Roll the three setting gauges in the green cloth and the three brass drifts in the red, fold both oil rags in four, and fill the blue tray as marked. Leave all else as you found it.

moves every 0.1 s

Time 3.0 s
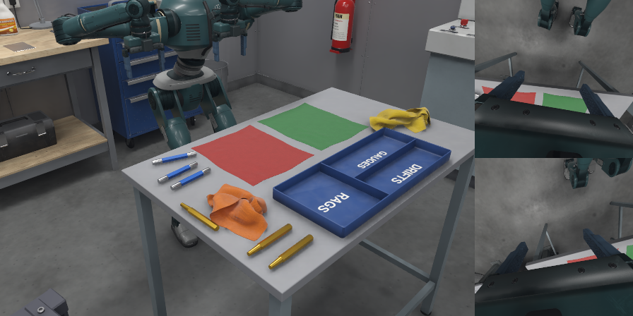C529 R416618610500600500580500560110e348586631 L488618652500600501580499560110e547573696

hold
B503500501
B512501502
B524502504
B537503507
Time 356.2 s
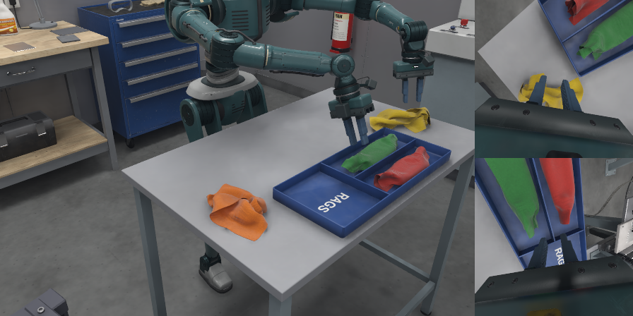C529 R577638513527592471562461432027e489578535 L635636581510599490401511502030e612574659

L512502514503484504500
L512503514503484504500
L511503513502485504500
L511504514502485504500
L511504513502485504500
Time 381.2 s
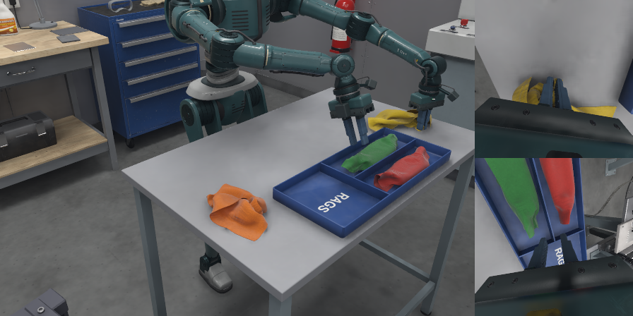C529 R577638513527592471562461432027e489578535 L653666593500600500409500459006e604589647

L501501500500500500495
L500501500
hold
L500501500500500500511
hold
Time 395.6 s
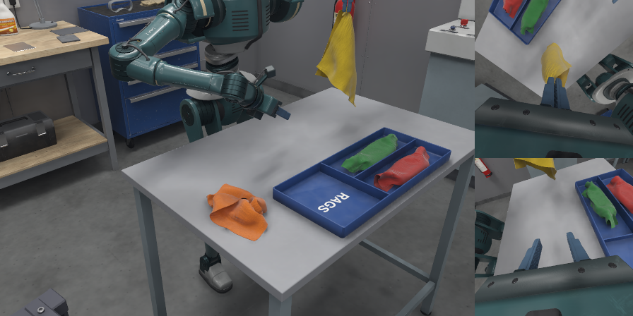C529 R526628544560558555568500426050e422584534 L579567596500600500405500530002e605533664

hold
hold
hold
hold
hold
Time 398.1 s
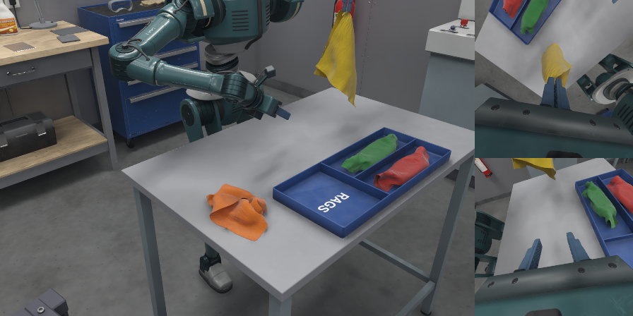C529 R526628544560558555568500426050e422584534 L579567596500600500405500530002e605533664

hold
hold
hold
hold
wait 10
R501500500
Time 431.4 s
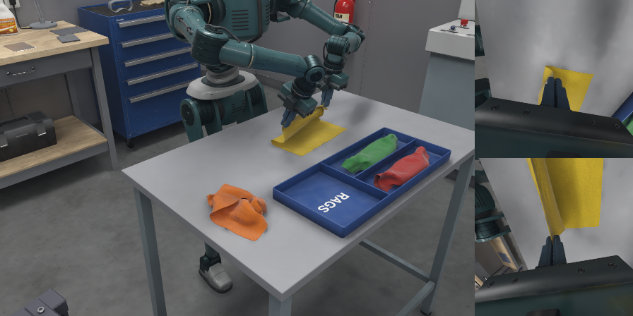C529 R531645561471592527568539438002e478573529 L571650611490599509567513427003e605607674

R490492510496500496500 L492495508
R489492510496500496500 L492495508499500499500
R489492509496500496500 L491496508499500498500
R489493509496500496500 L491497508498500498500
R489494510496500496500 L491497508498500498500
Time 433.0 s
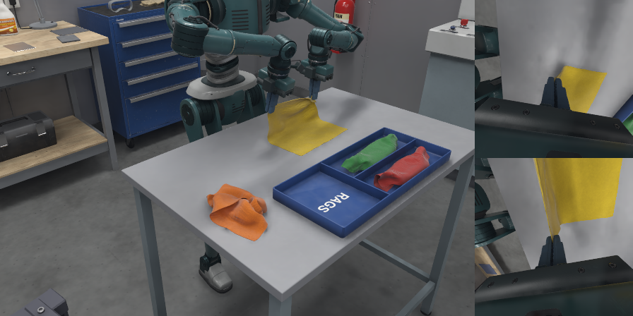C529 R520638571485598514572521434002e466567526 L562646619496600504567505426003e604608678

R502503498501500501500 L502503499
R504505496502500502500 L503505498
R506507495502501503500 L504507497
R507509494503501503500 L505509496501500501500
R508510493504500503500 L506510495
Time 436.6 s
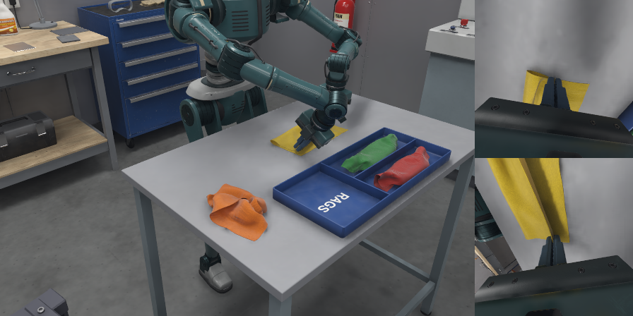C529 R541661552460583539560556443002e495587540 L576664606497600503568504427003e602611675

L501501500499500499500
hold
L500501500
L500501500
L500502500500500500510
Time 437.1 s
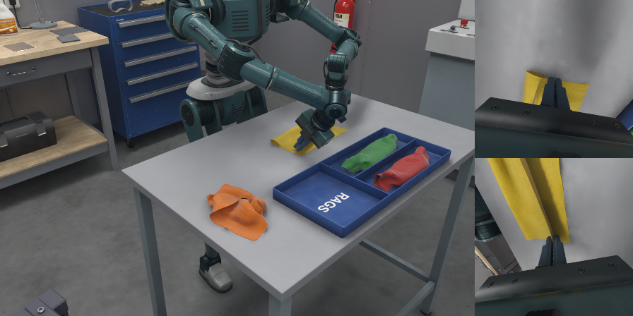C529 R541661552460583539560556443002e495587540 L576665606498600502568503427003e602611675

L502501499500500500507
L503500498500500500513
L503499496
L503500496500500500513
L503500497
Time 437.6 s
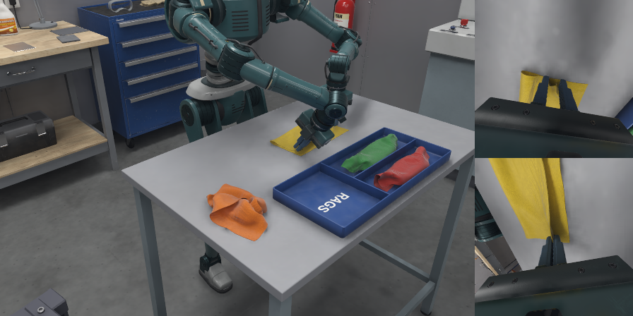C529 R541661552460583539560556442002e495587540 L578665605498600502568503427023e602611675

L503500498500500500506
L503500497
L503500497500500500507
L503500497
L502500497500500500507
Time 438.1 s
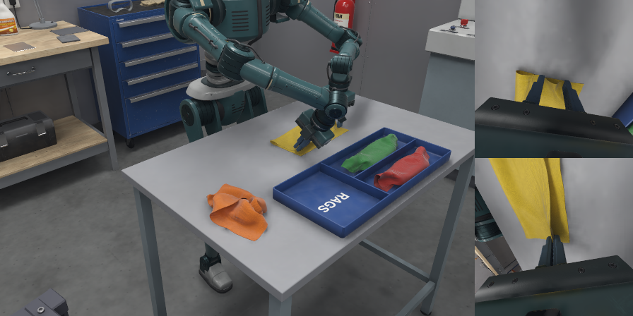C529 R541661552460583539560556442002e495587540 L579665603498600502568503427037e603611674

L502500497
L503500497500500500506
L503500497
L502499498
L501498499
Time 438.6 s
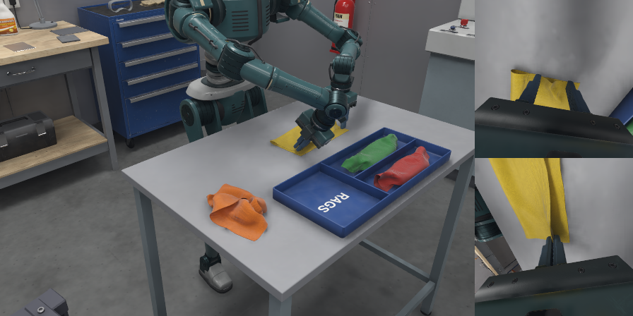C529 R541661552460583539560556442002e495587540 L581665602498600502568503427050e603611673

hold
hold
hold
hold
R500500500500500500510
R500500500500500500508 L500499500
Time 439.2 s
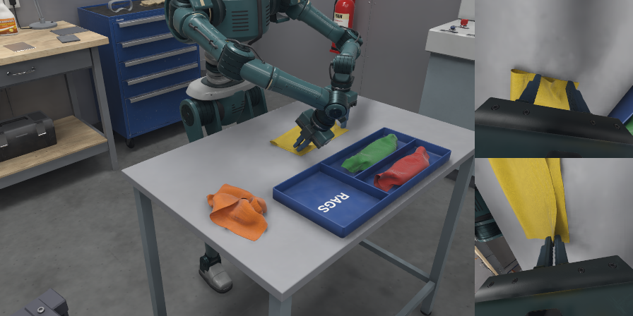C529 R541661552460583539560556443010e495587540 L581665602498600502568503427050e603610673

R500499499
R501498499500500501505 L500498500
R502498498500500500500 L500497500500501500500
R503498497 L500496500
R507499493498500498500 L500495500
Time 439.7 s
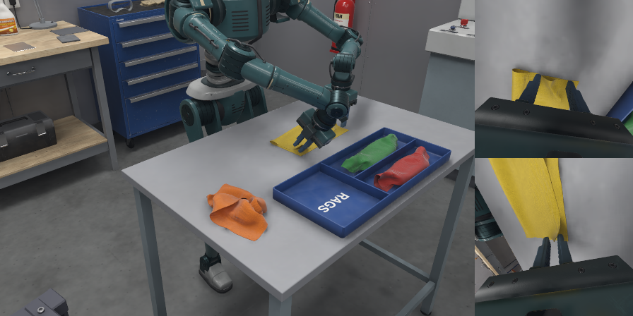C529 R542661551460583539560556442015e495587540 L581663602498600502567503426050e603610673

R511499490497500497500 L500494500
R512499488496500496500 L500494501
R511499488496500496500 L499494501
R508497491495500495500 L499494501
R505495495493500493500 L499495501
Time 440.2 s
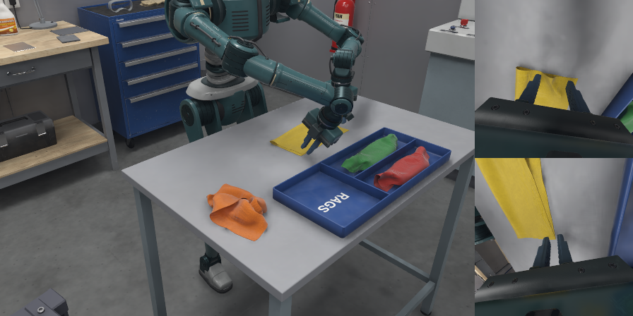C529 R547660546467589532564546438015e497585541 L580660602498600502567503426050e603609673

R501491495492500492500 L499496501
R498487495491500491500 L499496501499500499500
R497483495491500492500 L499496501
R496481496492500492500 L499497501499500499500
R497482496494500493500 L499498501
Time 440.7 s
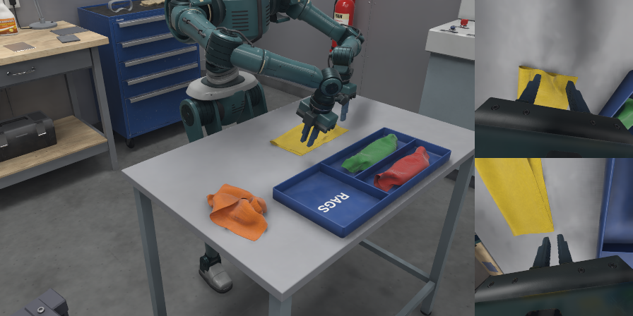C529 R546652544481597518570526433015e487577533 L580658603499600500567501426050e604609673

R497486496495500495500
R498490498497500497500 L499499500
R498494499498500498500
hold
hold
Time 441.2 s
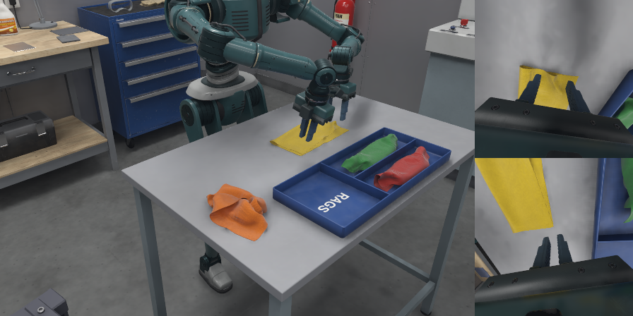C529 R545648543486598514571520432015e482573531 L580658603500600501567501426050e604609673

hold
R500500500 L501500500499500499495
L501500499499500499492
L502501498500500500492
L503502496500500500492
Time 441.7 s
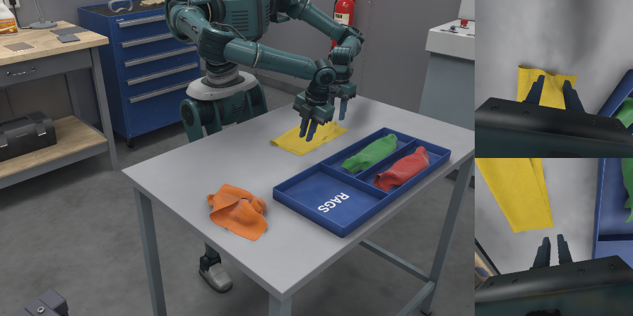C529 R545648543485598514571520432015e482573531 L580658602500600500567500426034e604609673

L504503495500500500492
L504505495500500500492
L503505496500500500492
L502506497500500500492
L501507497500500500492
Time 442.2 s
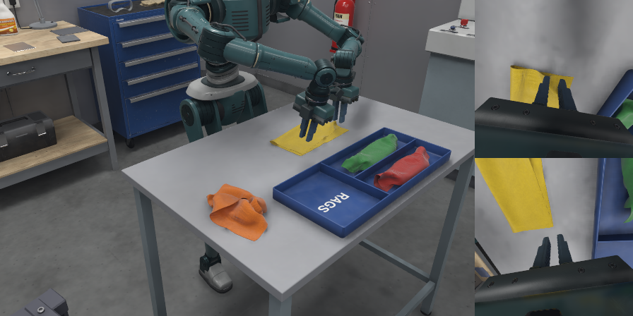C529 R545648543485598514571520432015e482573531 L582661600500600500567500426014e603609672

L500508498
L500507499499500500495
L500506500
L500505501500499500497
L500504500
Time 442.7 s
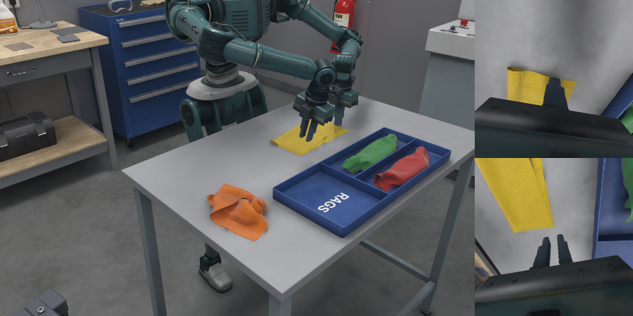C529 R545648543485598514571520432015e482573531 L582664600500600500568500426000e603610672

L500503499
hold
L500501500
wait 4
L501501501500501500500
hold
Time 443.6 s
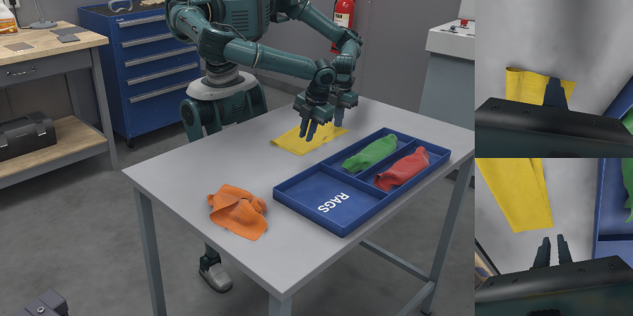C529 R545648543485598514571520432015e482573531 L582665600500600500567500426000e602611672

L500502501
hold
L500501500
L500501500
hold
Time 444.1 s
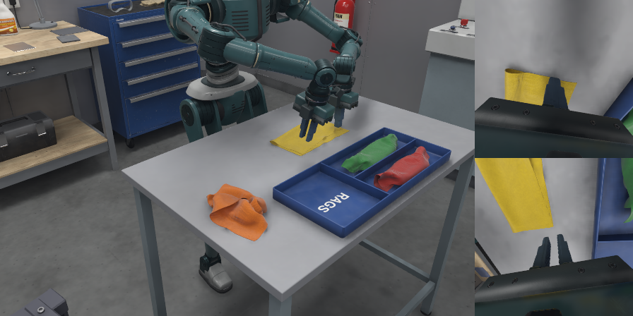C529 R545648543485598514571520432015e482573531 L582665600500600500567500426000e602611672

L500502500
hold
L501502499
L502501497
L504501496
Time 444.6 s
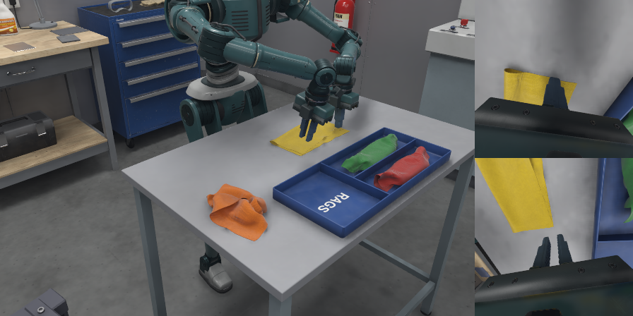C529 R545648543485598514571520432015e482573531 L582666599500600500567500426000e602611672

L505501495
L505501495
L504501495
L504500495
L504500495
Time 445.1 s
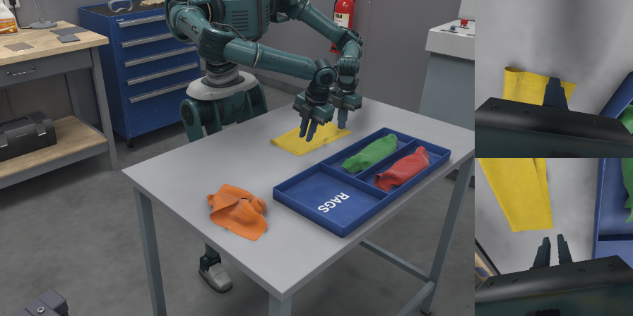C529 R545648543485598514571520432015e482573531 L585666597500600500567500426000e602610670

L505501495
L504501496
L504500496
L504501495
L504501496
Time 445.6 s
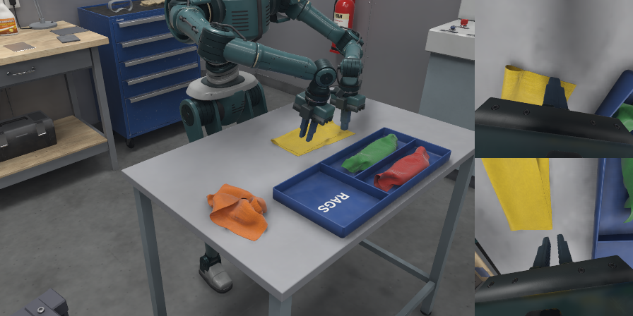C529 R545648543485598514571520432015e482573531 L587666595500600500567500426000e602610668

hold
hold
hold
R500499500500502500500 L500499500
R501498500500504500504 L500497500
R501497501499507500500e501493500 L501492500
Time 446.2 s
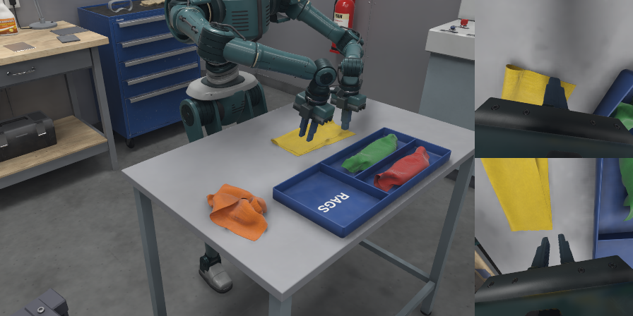C529 R545647543486598514568520429019e482573531 L587665595500600500567500426000e602610668

R501496502498510500503 L501488500
R501495504497513500500 L501486500
R501496505497515500504 L501486501501500500500
R502497506497516500500 L502485502
R502498506497516500505 L502485502500502500506
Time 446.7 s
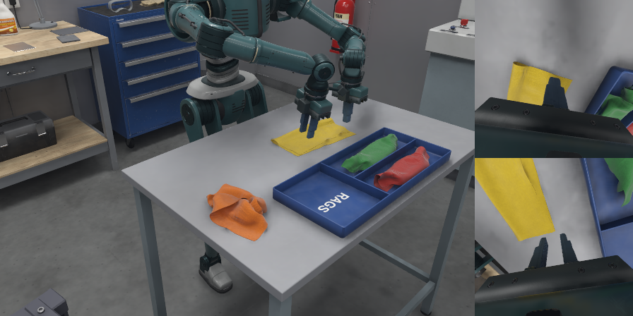C529 R546646545490599512548516414029e482569531 L588658595500600500567500426000e604607668

R503499507497516500500 L503486503500505500500
R503499509497516499504 L504487504500509500507
R503500512497516499500 L505489506500511500500
R503501514497516500505 L506489508500511500505
R504501515497516500500 L507489510500510500500
